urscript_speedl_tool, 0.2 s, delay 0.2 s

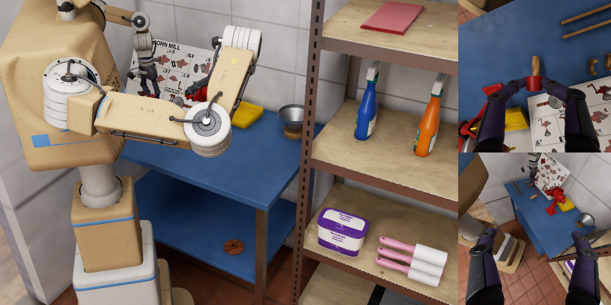R -53 599 1180, -31 63 71, 89 -7 45, 126, tips 0 -74 146, 0 74 147. L -325 923 1711, 2 100 3, -69 -1 72, 15, tips 0 16 144, 0 -16 146. Base. Camera 1104, -1 57 82, 100 2 0

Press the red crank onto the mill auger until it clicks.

speedl(in_tool([0.000, 0.000, 0.000, 0.00, 0.00, 0.00]), a=5) # right
rq_move(0) # right
set_thumb([0.000, 0.000, 0.000]) # right
set_index([0.000, 0.000, 0.000]) # right
speedl(in_tool([0.003, -0.001, -0.006, 0.01, 0.03, 0.00]), a=5) # left
rq_move(255) # left
set_thumb([0.000, 0.000, 0.000]) # left
set_index([0.000, 0.000, 0.000]) # left
set_base([0.000, 0.000, 0.00])
